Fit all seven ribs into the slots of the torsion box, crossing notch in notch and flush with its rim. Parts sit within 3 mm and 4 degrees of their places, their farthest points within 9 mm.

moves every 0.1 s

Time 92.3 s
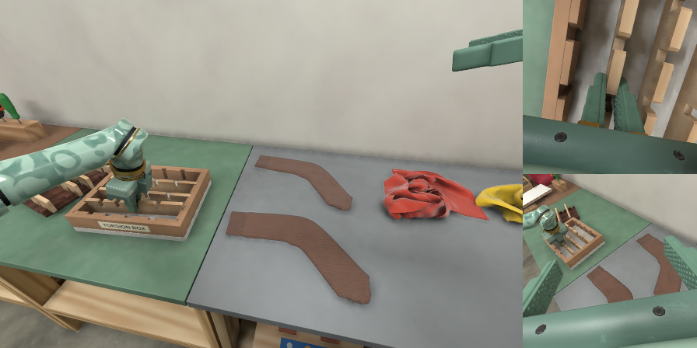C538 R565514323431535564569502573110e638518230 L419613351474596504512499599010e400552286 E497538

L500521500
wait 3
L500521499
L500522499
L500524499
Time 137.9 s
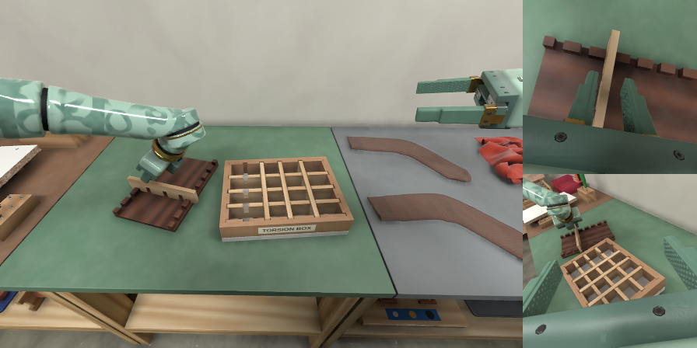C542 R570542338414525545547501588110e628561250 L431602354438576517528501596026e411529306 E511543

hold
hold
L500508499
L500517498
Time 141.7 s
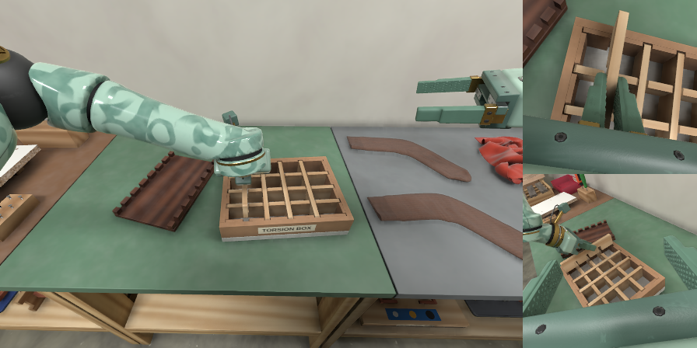C542 R570541338414525545547501588110e628561250 L494596352497577564600499505010e429526311 E511543

L500506499
L500507499
L500509500
L500511500
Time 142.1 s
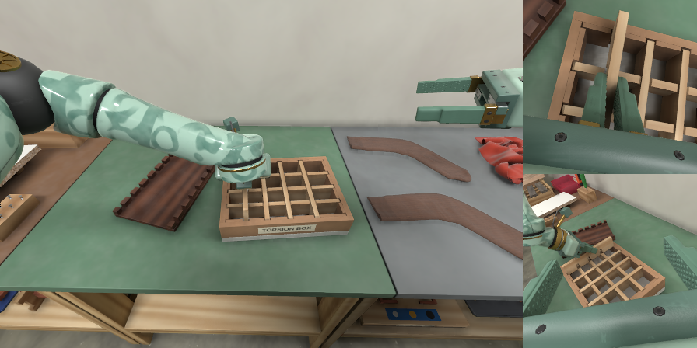C542 R570541338414525545547501588110e628561250 L494599352497577564600499505010e429528312 E511543

L499515499
L499522500
L499527500
L499529500
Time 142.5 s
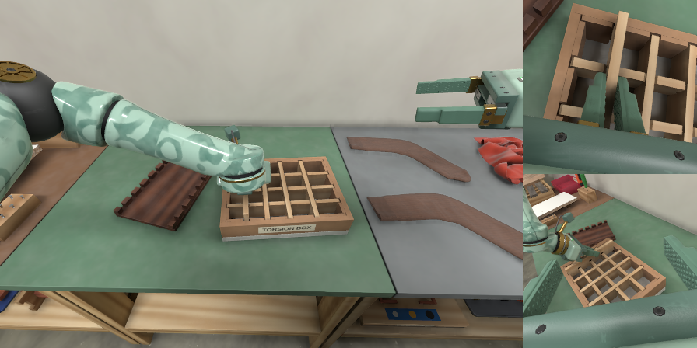C542 R570541338414525545547501588110e628561251 L494603353497576566600499505011e430531313 E511543

L499527500
L499525500
L499523500
L499521500
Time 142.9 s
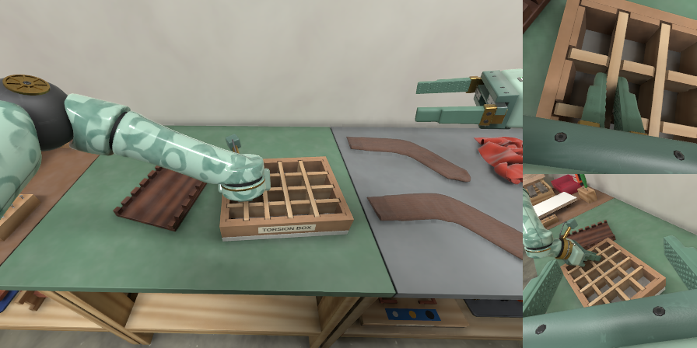C542 R570541338414525545547501588110e628561251 L494609353497576565600499505010e431535314 E511543

L499519500
L499520501
L499521501
hold
hold
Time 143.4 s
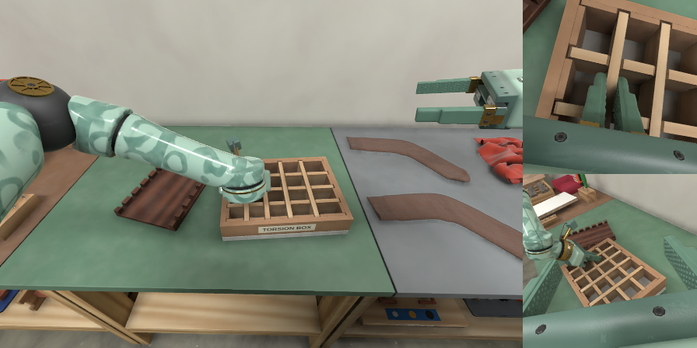C542 R570541338414525545547501588110e628561251 L494610353497575566600499505010e432535314 E511543

L499511501497500500516
L499503501
L499501500
L500495499
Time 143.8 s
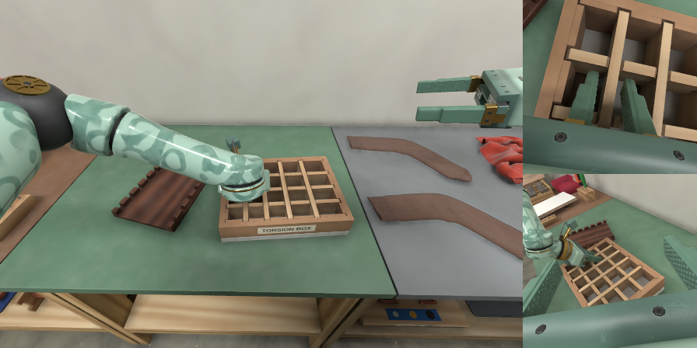C543 R570541338414525545547501588110e628561250 L494610352497577564600500505026e431535313 E511543

L500487498
L499479499500500500507
L498466497e495476496
L496457492499500500532e492468493
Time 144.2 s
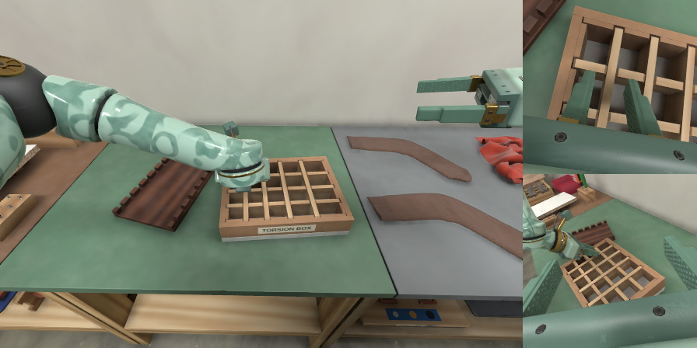C542 R570541338414525545547501588110e628561250 L494601351497577564600499505033e429529312 E511543

L493456481e488469491
L489461473500500500517
L488474475
L491484482
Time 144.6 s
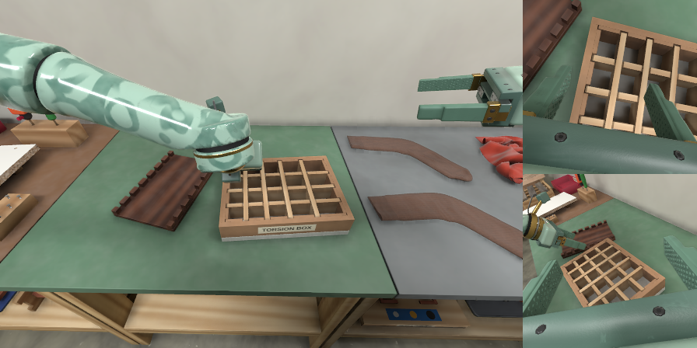C542 R570540338414525545547501588110e628561250 L489584342497577564600499505080e423517308 E511543

L496493490
hold
hold
hold
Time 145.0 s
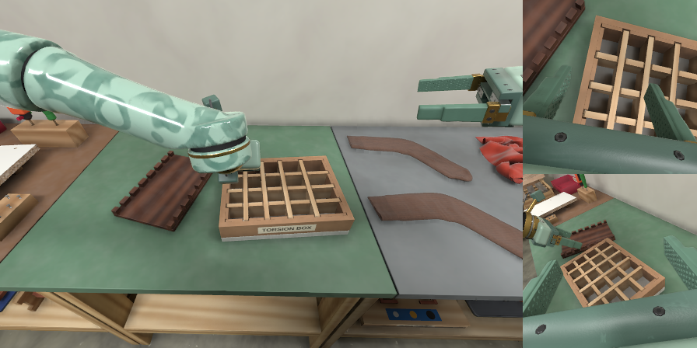C542 R570541338414525545547501588110e628561250 L489583340497577564600500505080e422516307 E511543

L499500499
hold
hold
hold
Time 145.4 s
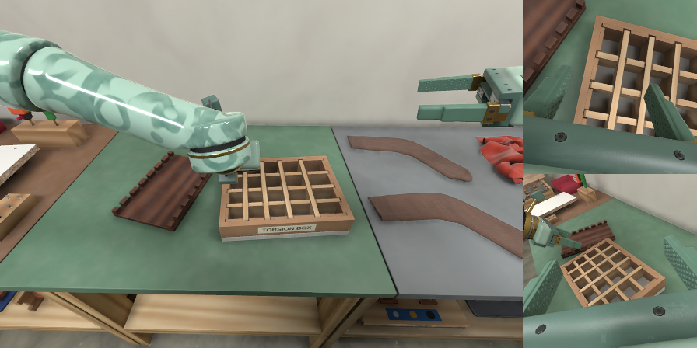C542 R570541338414525545547501588110e628561250 L489583340497577564600500505080e422516307 E511543

hold
hold
hold
hold
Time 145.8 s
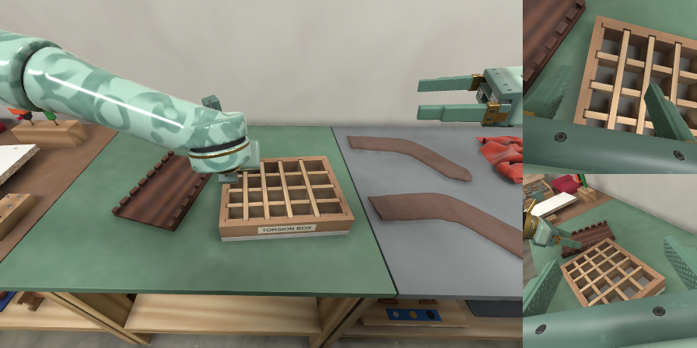C542 R570541338414525545547501588110e628561250 L489583340497577564600500505080e422516307 E511543

done
